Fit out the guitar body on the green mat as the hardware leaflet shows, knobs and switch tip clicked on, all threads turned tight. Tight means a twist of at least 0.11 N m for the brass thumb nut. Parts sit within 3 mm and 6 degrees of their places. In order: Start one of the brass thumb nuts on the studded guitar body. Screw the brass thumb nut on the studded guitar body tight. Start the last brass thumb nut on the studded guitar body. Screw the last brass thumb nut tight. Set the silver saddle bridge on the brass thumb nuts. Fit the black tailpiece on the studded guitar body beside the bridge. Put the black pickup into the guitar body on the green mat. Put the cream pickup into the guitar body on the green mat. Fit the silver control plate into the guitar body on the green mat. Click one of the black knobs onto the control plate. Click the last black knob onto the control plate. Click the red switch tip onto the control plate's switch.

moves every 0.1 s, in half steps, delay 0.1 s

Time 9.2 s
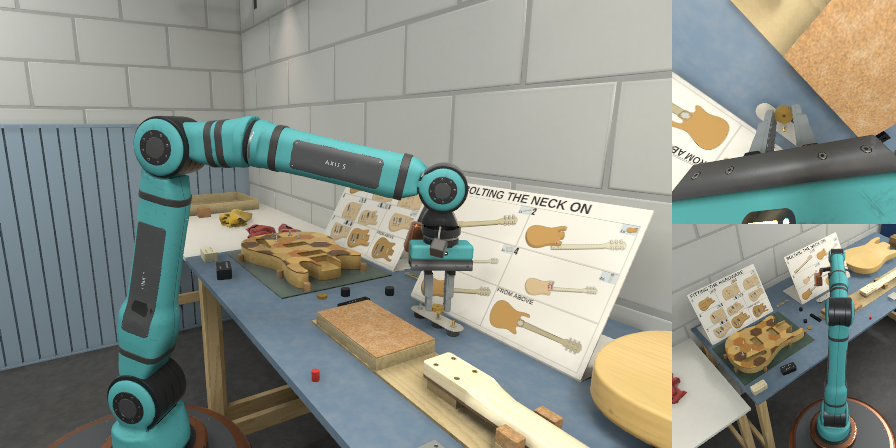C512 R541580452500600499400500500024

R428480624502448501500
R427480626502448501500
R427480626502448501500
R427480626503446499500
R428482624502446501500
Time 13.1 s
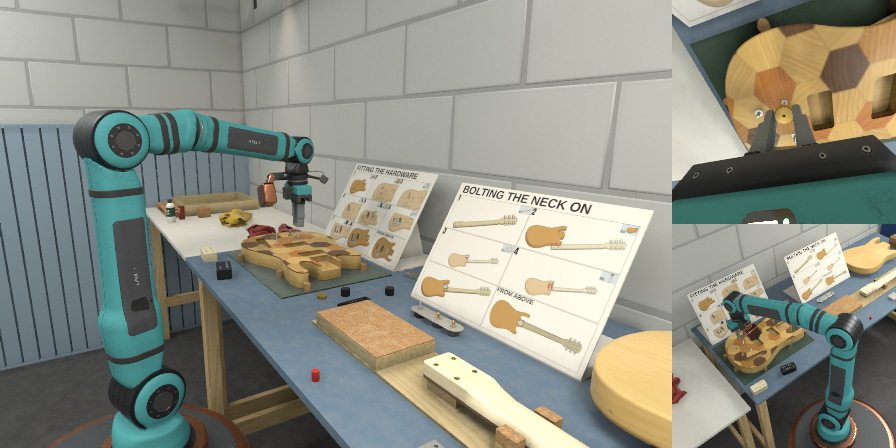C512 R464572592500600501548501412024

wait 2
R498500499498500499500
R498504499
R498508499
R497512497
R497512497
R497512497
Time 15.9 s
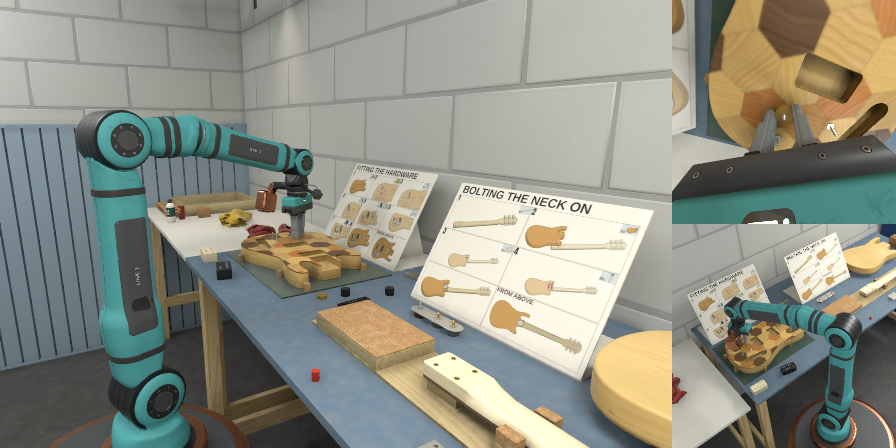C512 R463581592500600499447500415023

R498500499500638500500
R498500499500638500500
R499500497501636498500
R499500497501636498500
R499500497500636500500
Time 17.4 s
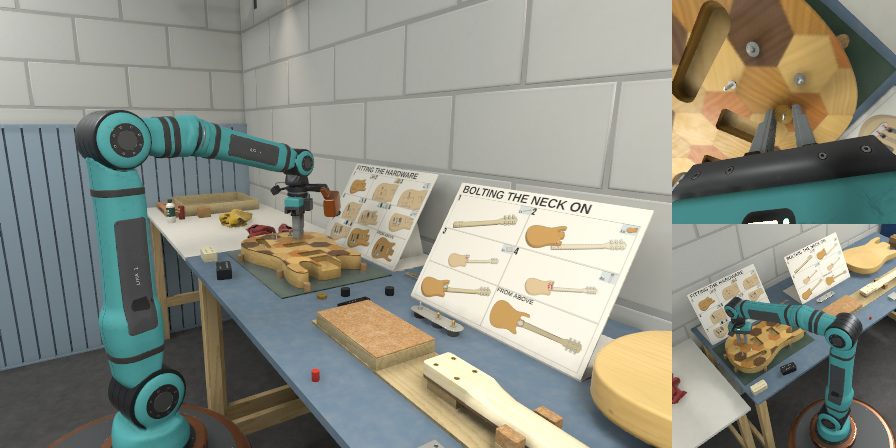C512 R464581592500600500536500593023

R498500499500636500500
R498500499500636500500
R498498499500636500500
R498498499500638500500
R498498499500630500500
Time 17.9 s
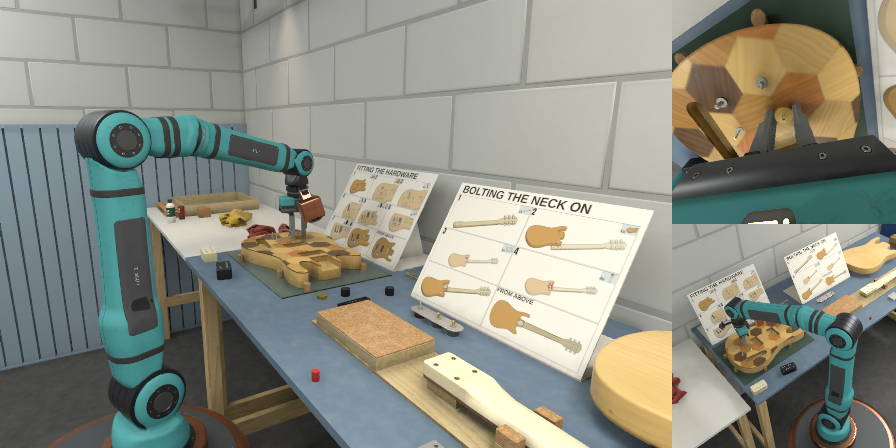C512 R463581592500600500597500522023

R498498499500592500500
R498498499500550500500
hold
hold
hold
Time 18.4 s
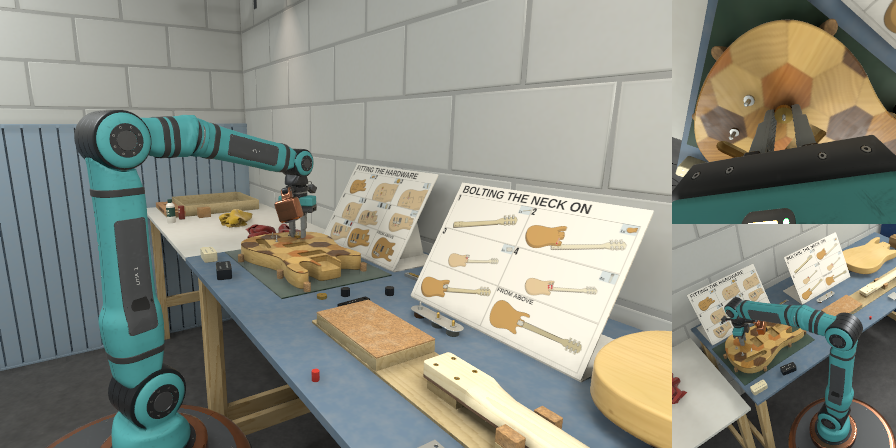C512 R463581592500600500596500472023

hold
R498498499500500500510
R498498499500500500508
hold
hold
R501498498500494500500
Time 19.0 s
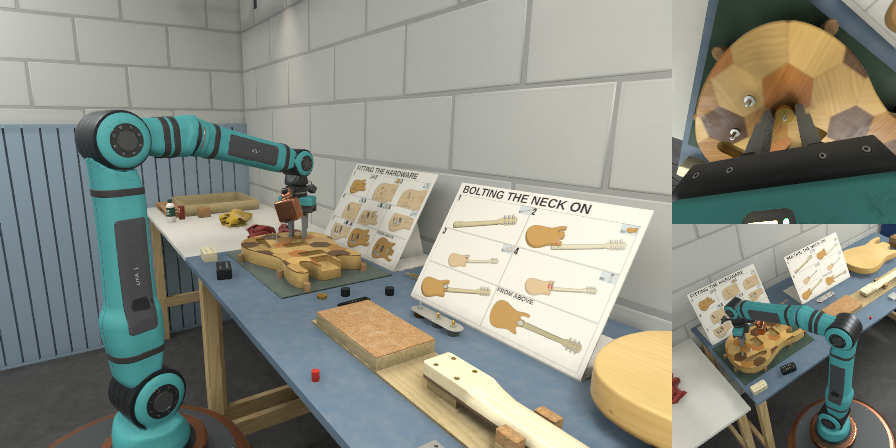C512 R463581592500600500596500472031

R501498498500484500500
R501498498500456500500
R498498499500418500500
R498498499500386500500
R498498499500370500500
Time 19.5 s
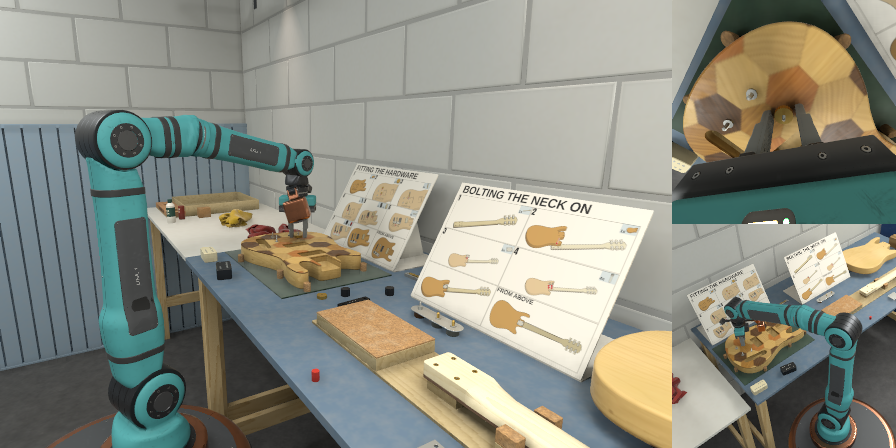C512 R463581592500600500600500501031

R499498497500364500500
R499498497500362500500
R499498497501362498500
R499498497501362498500
R499496497500362500500
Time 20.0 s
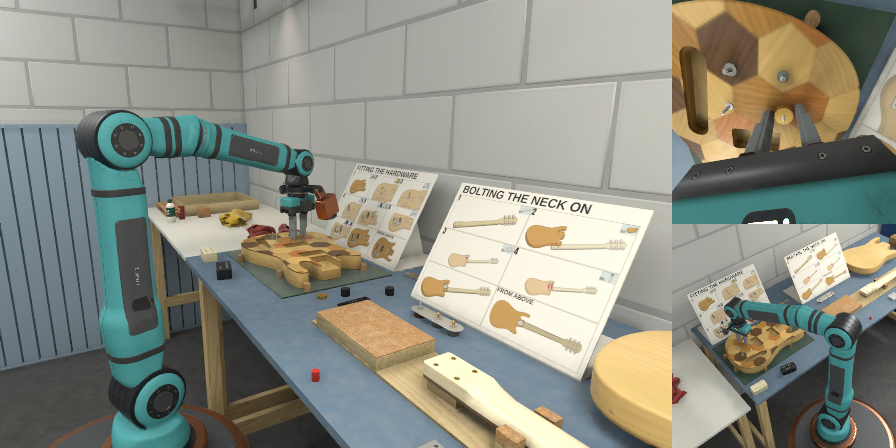C512 R463581592500600500555500584031

R498496499500362500500
R498498499502362501500
R498498499502362501500
R499498497502362501500
R501498498500362500500
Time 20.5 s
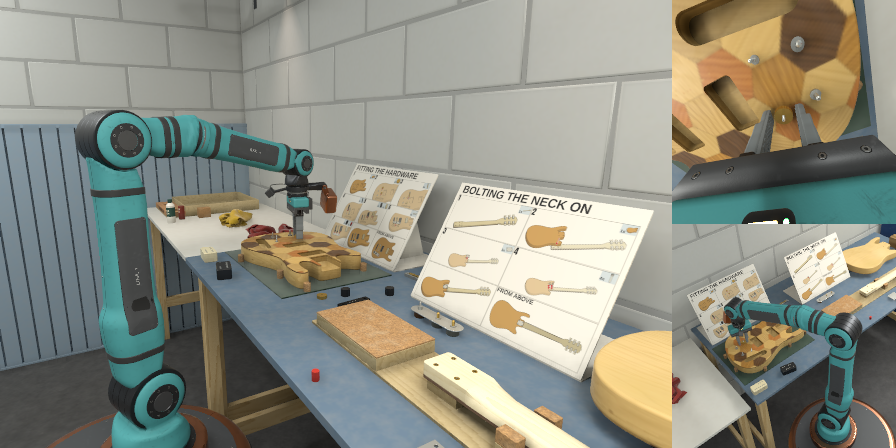C512 R463581592500600500459500591031

R501498498500362500500
R499498497500362500500
R499498497500362500500
R499498497502362501500
R498498499502362501500
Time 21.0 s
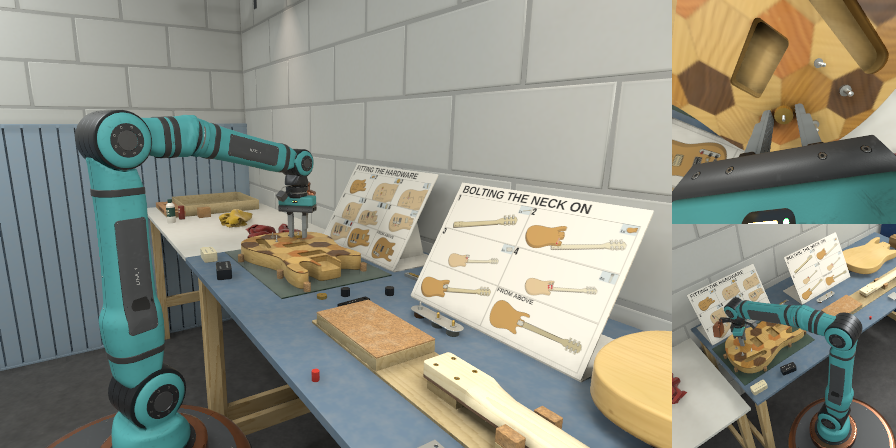C512 R463581592500600500401500515031

R498498499500364500500
R498498499500364500500
R501498498500362500500
R501498498500362500500
R501498498500362500500
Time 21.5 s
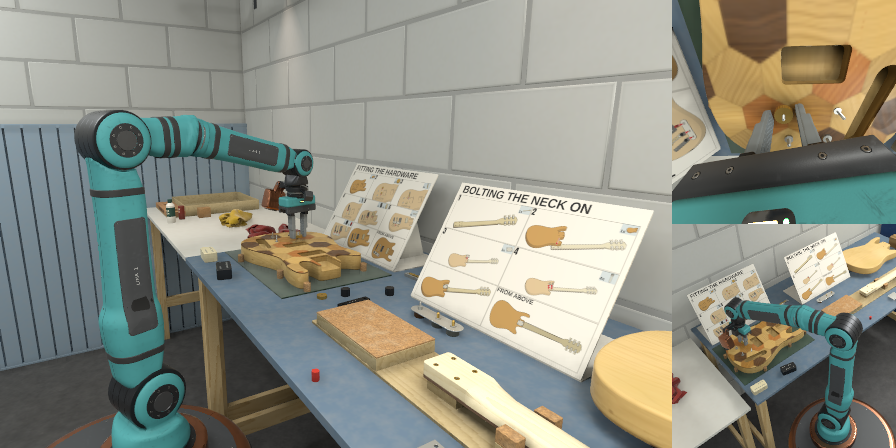C512 R463581592500600500433500425031

R498498499500386500500
R498498499500428500500
hold
hold
hold
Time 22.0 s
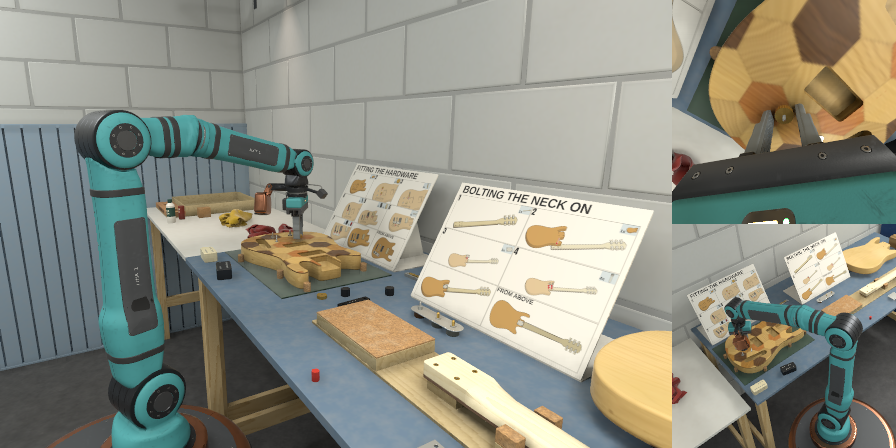C512 R463581592500600501489501401031

hold
R499496497500500500468
hold
hold
hold
R499498497500524500500
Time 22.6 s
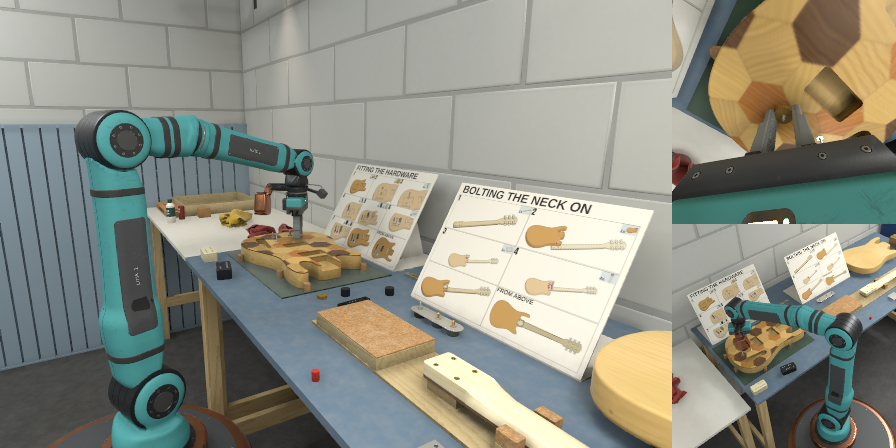C512 R463581592500600500489500401022

R499498497500568500500
R499498497500608500500
R499498497500632500500
R499498497500640500500
R499498497500642500500
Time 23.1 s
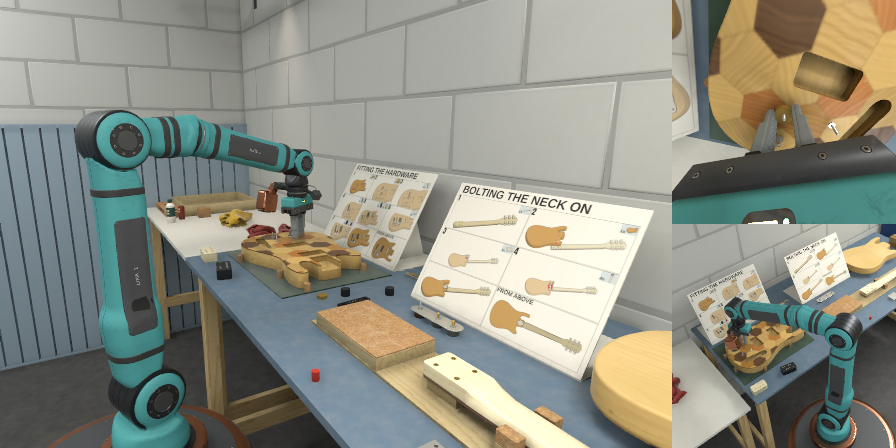C512 R463581592500600500443500418022

R499496497500642500500
R499496497500640500500
R499496497500640500500
R499496497500640500500
R499496497500642500500
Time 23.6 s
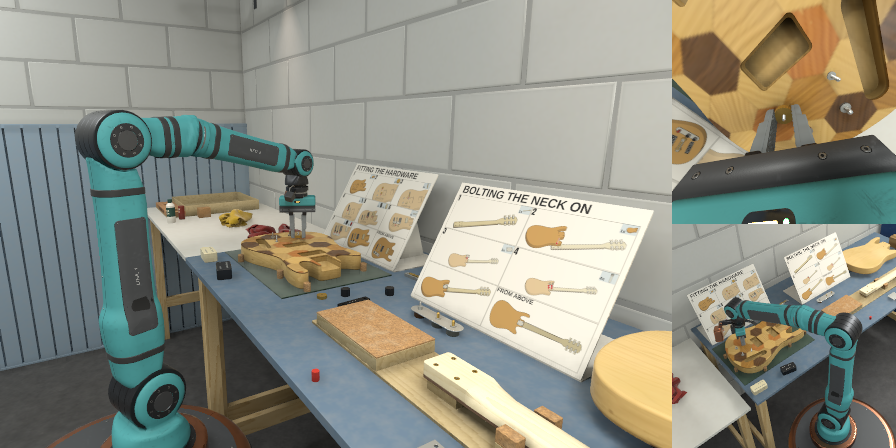C512 R463581592500600500400500505022

R499496497500642500500
R499496497500642500500
R499496497500640500500
R499496497500640500500
R499496497500640500500
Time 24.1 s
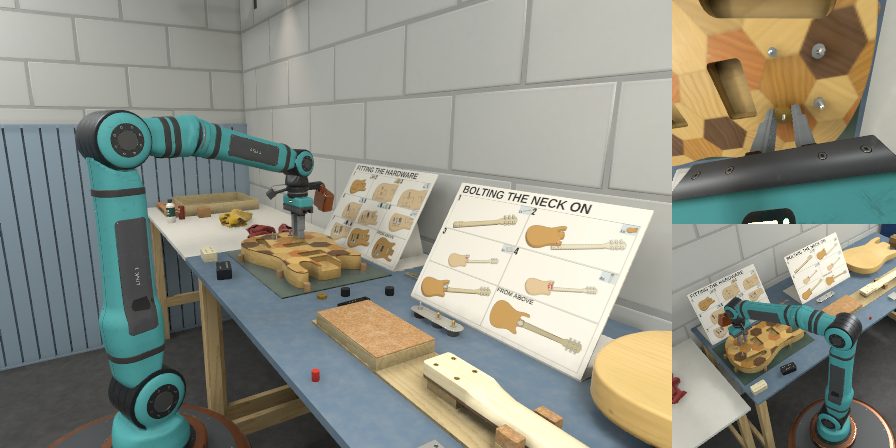C512 R464581592500600500452500588022

R498496499500642500500
R498496499500642500500
R498496499500642500500
R498496499500640500500
R498496499500640500500
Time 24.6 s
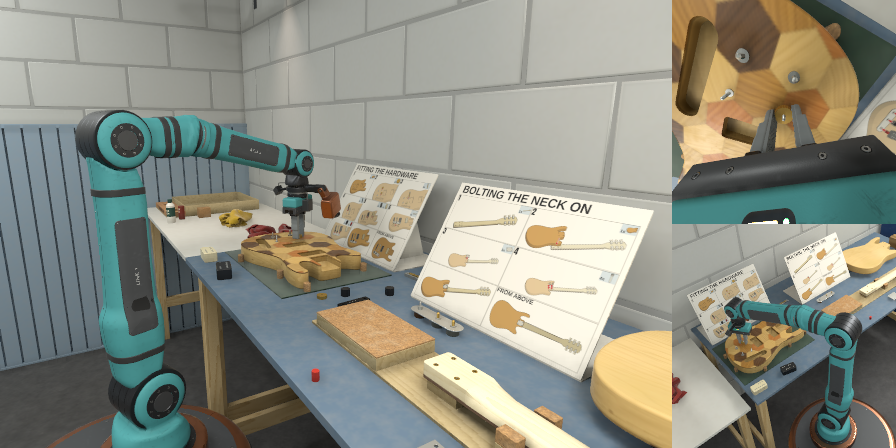C512 R464581592500600500550500587022

R498496499500640500500
R498496499500640500500
R498496499500640500500
R498496499500616500500
R498496499500574500500
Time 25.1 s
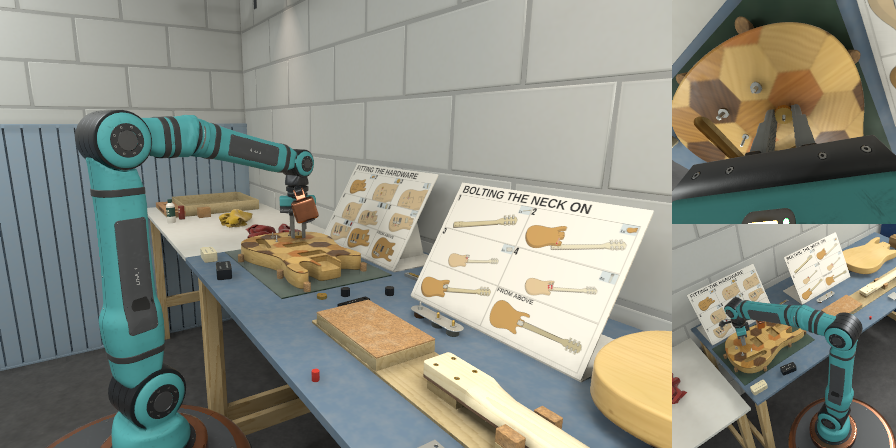C512 R463581592500600500600500504022

hold
hold
hold
hold
R498496499500500500510
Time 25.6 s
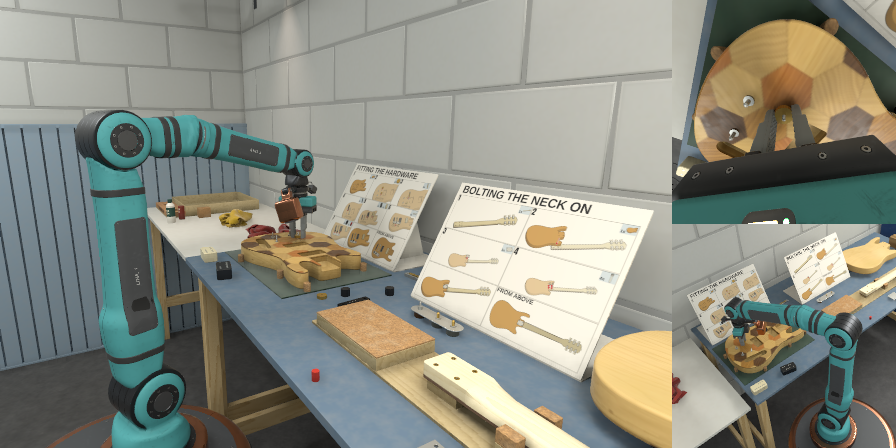C512 R463581592500600500596500472022

R498496499500500500509
hold
hold
R501498498500498500500
R501498498500488500500
R499500497500472500500
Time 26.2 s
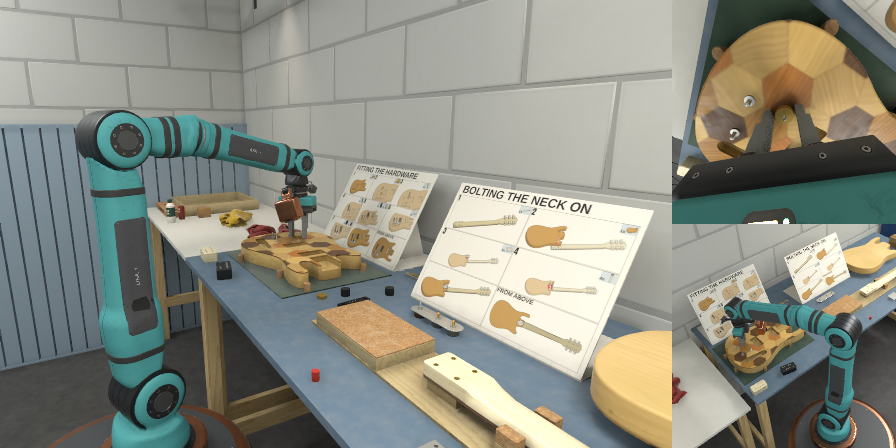C512 R463581592500600500596500472031

R498500499500434500500
R498498499500398500500
R498498499500372500500
R499498497501360498500
R499498497501358498500
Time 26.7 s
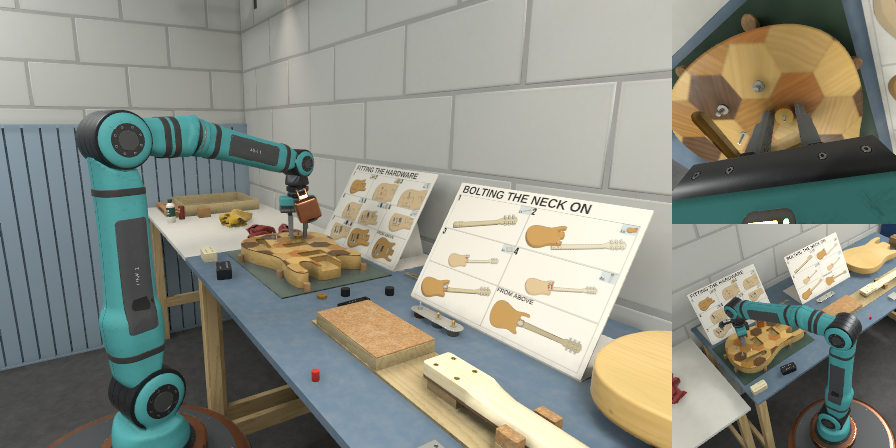C512 R463581592500600500595501531031

R499496497501356498500
R499498497500356500500
R499498497500356500500
R499498497500356500500
R498498499502356501500
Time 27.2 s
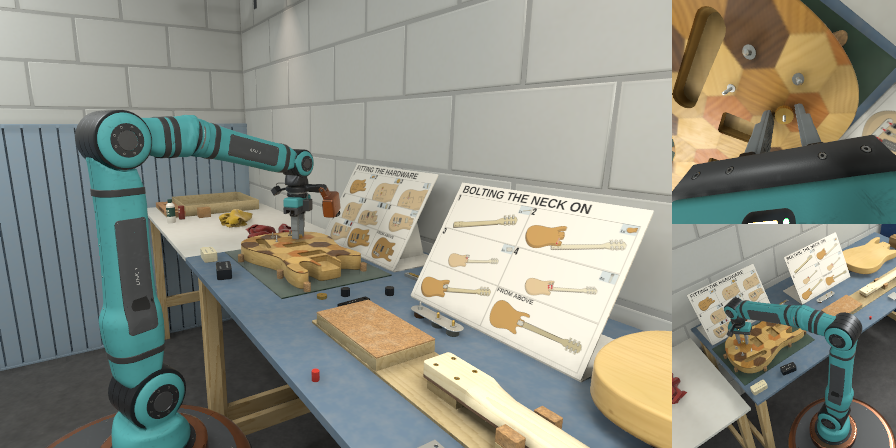C512 R463581592500600500521500598031

R498498499502356501500
R500498500500358500500
R501498498500358500500
R501498498500358500500
R499498497502356501500
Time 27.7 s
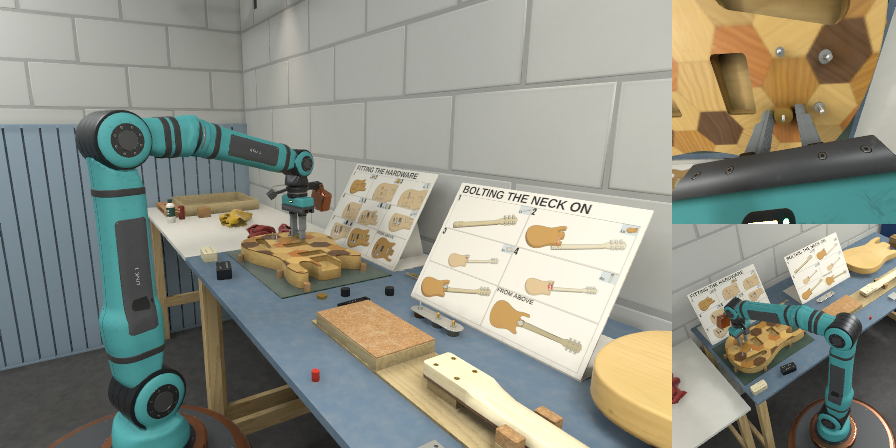C512 R463581592500600499427500568031

R499496497502356501500
R499496497500356500500
R498498499500356500500
R498498499500356500500
R498498499500356500500
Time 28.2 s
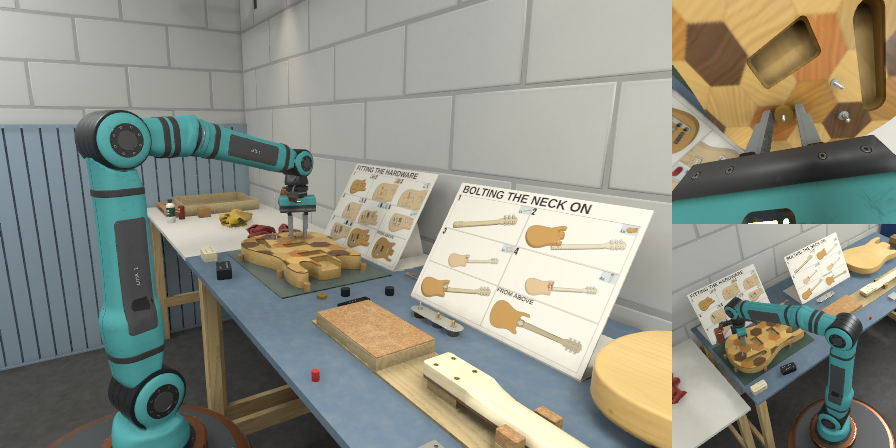C512 R463581592500600500404500471031

R501498498500358500500
R501498498500358500500
R501498498500358500500
R498498499500356500500
R498498499498356499500
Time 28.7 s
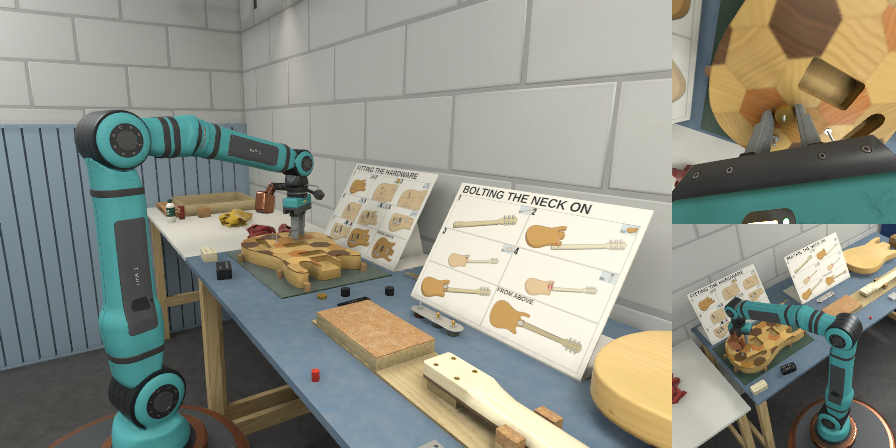C512 R464581592500600501475501403031

R498498499498364499500
R499498497498402499500
hold
R499498497500482500500
hold
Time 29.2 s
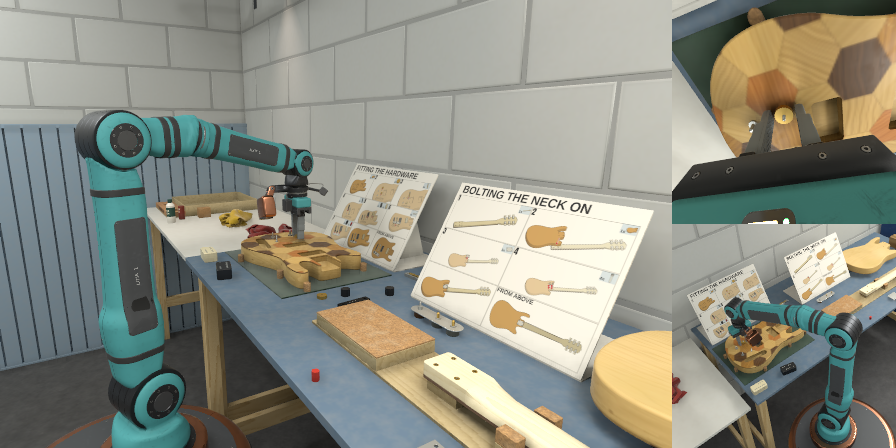C512 R463581592500600500547500412031

hold
R498498499500500500469
hold
hold
hold
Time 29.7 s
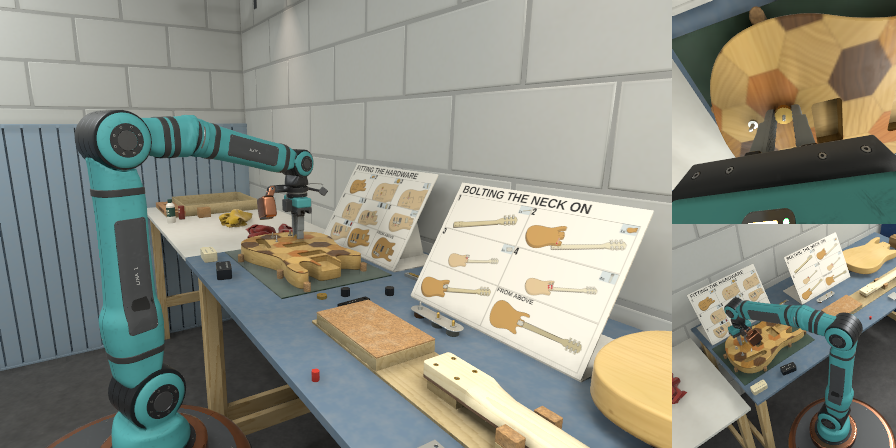C512 R463581592500600500548500412022

R500498500500508500500
R501498498500544500500
R501498498500586500500
R501498498500618500500
R498498499500632500500
R498498499500636500500
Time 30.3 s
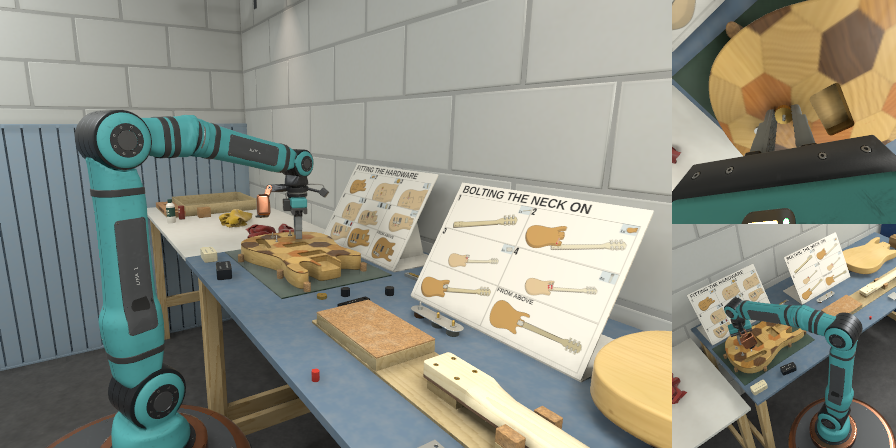C512 R463581592500600500512500401022

R499498497500636500500
R499498497500636500500
R499496497500636500500
R499496497500636500500
R499496497500636500500
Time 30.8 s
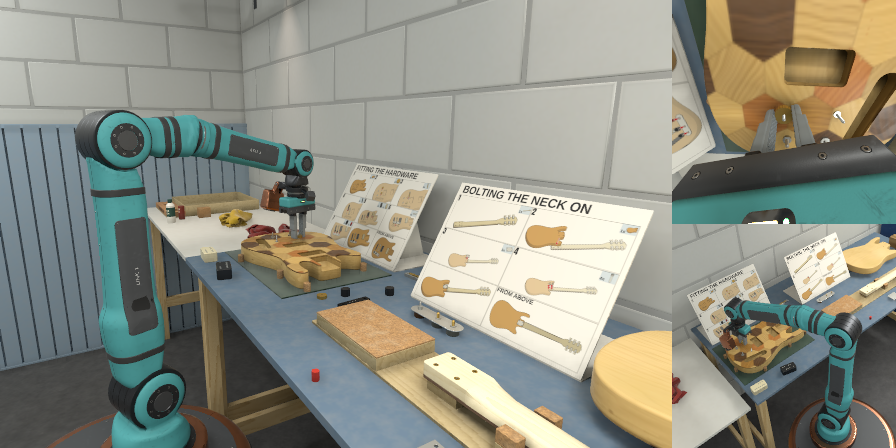C512 R463581592500600500424500435022

R499496497500636500500
R499496497500636500500
R499496497500636500500
R499496497500636500500
R499496497500636500500
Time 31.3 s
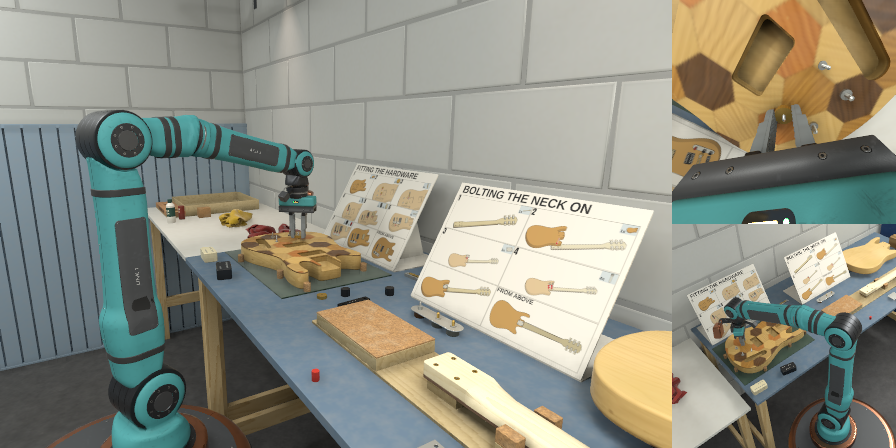C512 R463581592500600500404500527022

R499496497500634500500
R499496497500634500500
R499496497500636500500
R499496497500636500500
R498496499500636500500
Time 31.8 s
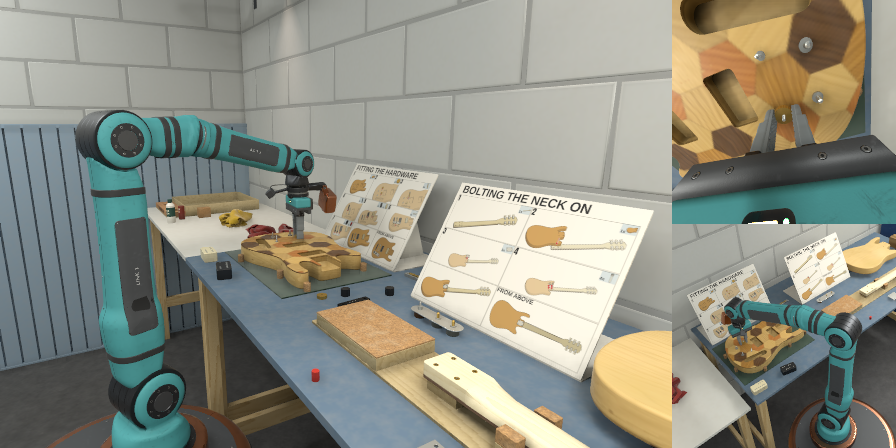C512 R464581592500600500469500595022

R498496499500636500500
R498496499500636500500
R498496499500636500500
R498496499500636500500
R498496499500636500500
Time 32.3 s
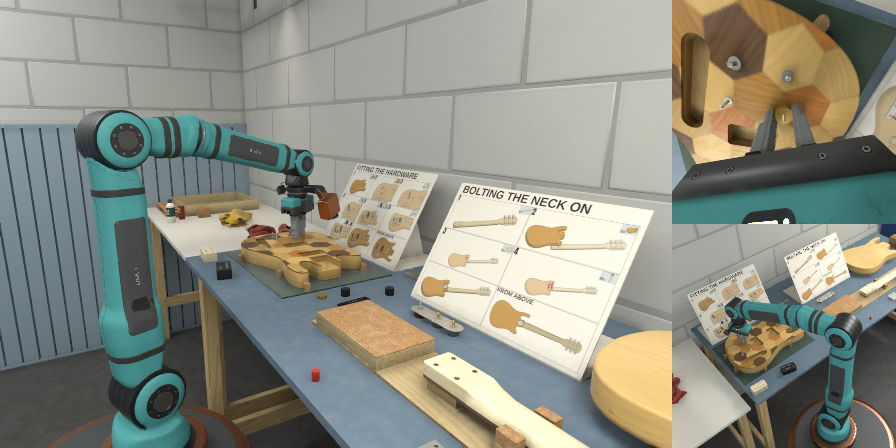C512 R464582592500600500562500579022

R498496499500636500500
R498496499500636500500
R498496499500628500500
R498496499500592500500
hold
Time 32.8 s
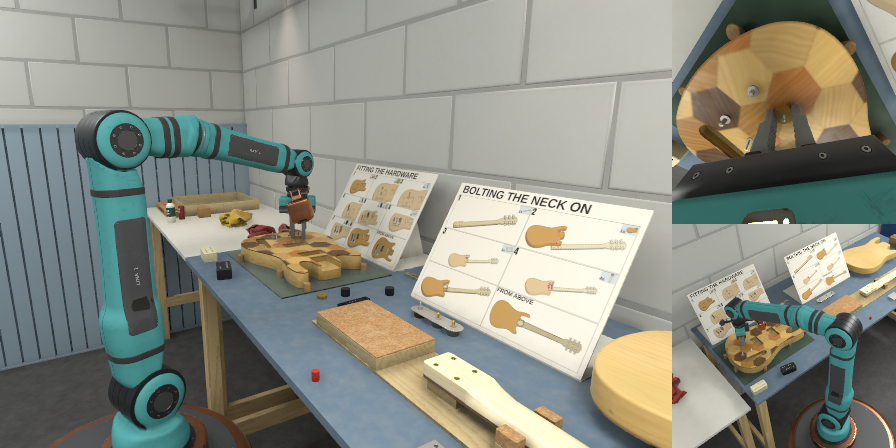C512 R463582592500600500600500493022

hold
R498496499500504500500
hold
hold
hold
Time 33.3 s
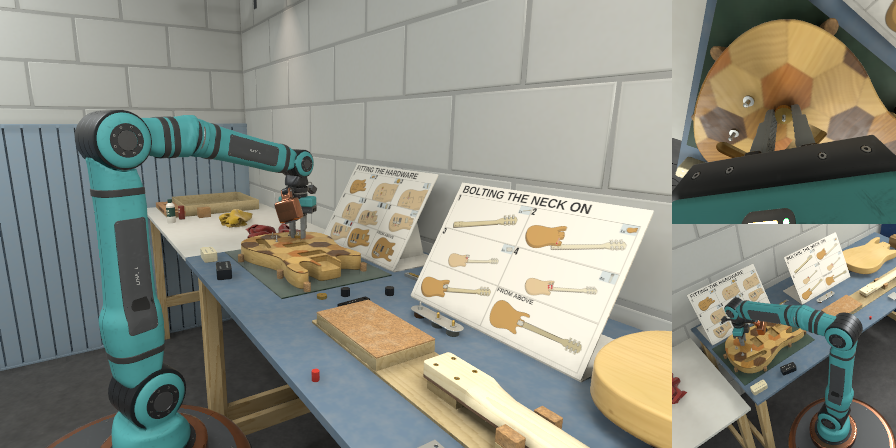C512 R463582592500600500596500471022

R498496499500500500510
R498496499500500500509
hold
hold
R501498498500494500500
R501498498500482500500
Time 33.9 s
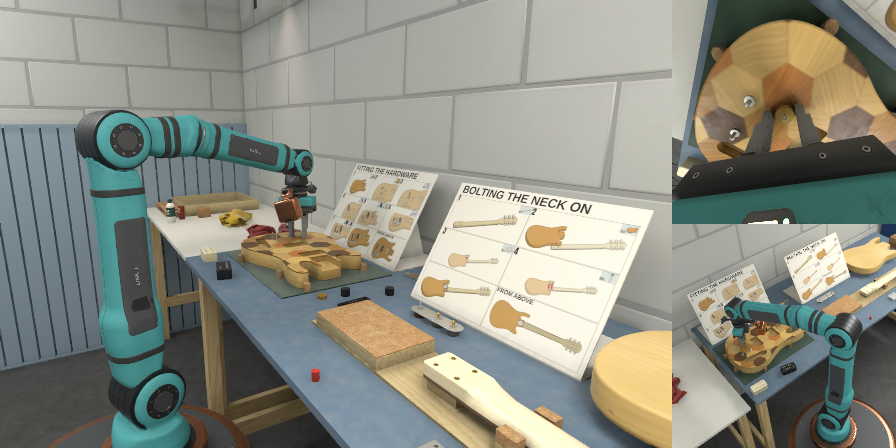C512 R463581592500600500596500471031

R501500498500454500500
R498500499500414500500
R498498499500382500500
R498498499500364500500
R499498497500358500500
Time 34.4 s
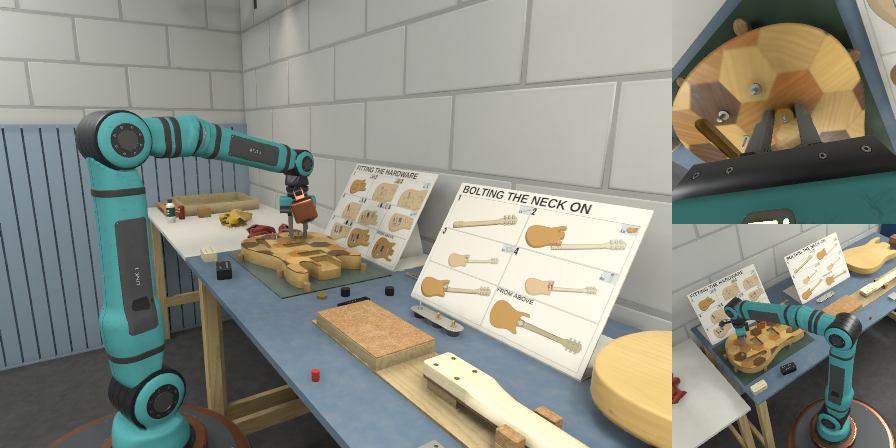C512 R463582592500600500598500521031

R499498497500358500500
R499498497500356500500
R499496497503356499500
R499498497503356499500
R499496497502356501500
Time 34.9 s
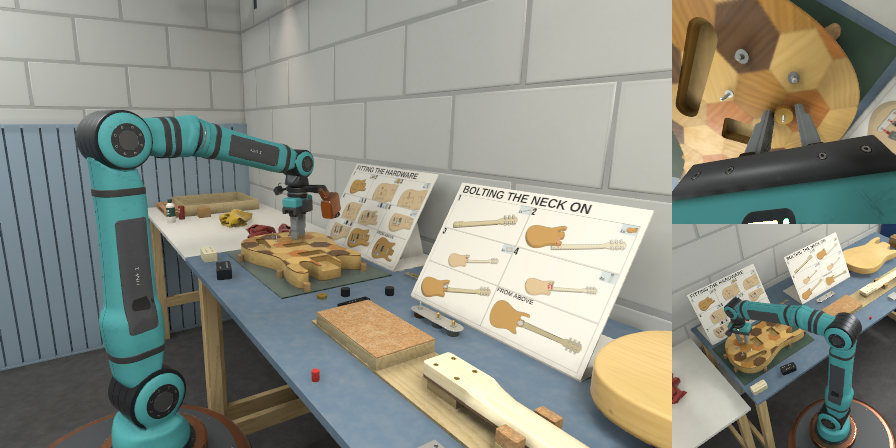C512 R463582592500600500531500595031

R498498499500358500500
R500498500500358500500
R498498499501356498500
R499498497500356500500
R499498497500356500500
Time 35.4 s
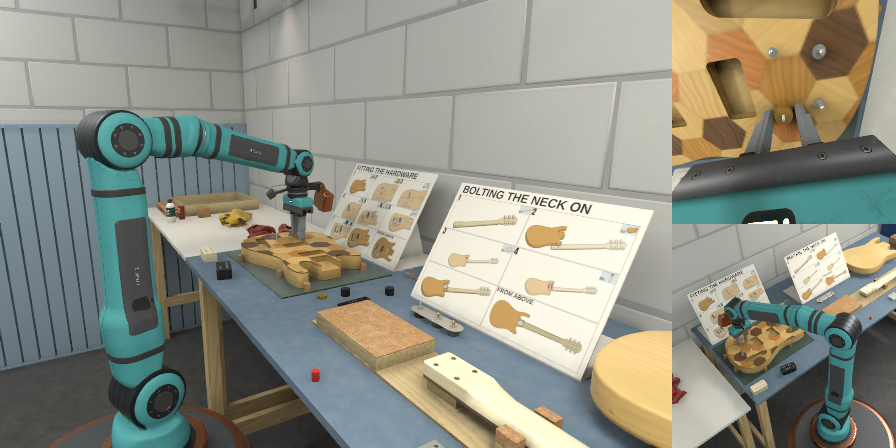C512 R463582592500600500434500575031

R499498497500358500500
R501498498502356501500
R499498497502356501500
R501498498500356500500
R498498499500358500500
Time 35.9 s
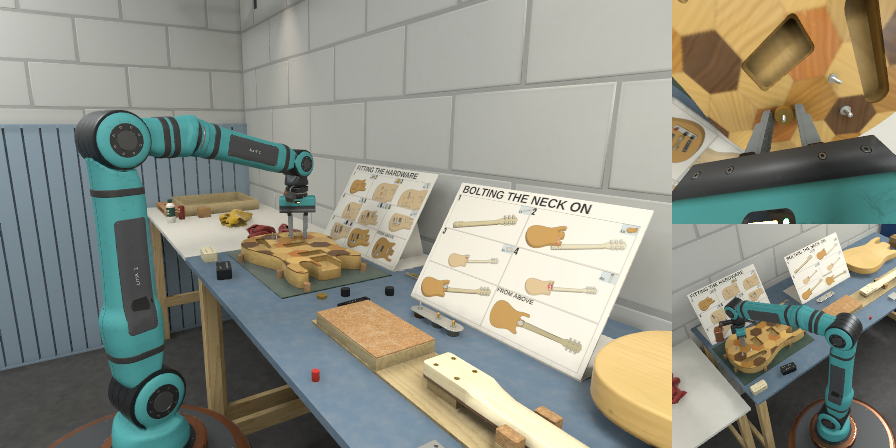C512 R463582592500600500402500481031

R498498499500358500500
R498498499499356502500
R499498497500356500500
R501498498500356500500
R499498497500356500500
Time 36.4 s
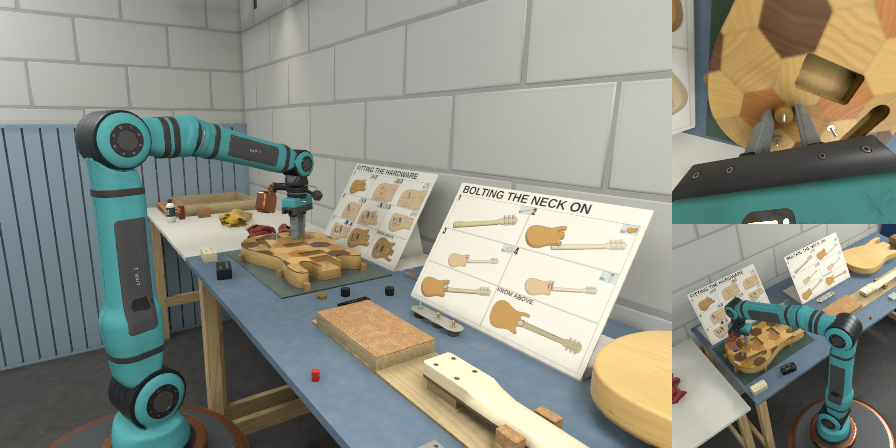C512 R463582592500600500466500406031

R498498499498356499500
R498498499498382499500
R500498500498426499500
R501496498500468500500
hold
